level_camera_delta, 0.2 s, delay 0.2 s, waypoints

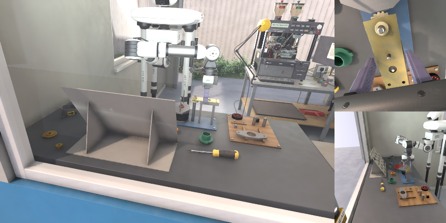R 209 371 958, 0 100 0, 21 0 98, 53. Base. Camera 517, 2 43 90, 100 -4 0

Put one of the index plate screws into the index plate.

R505485500500498500500 B499500500
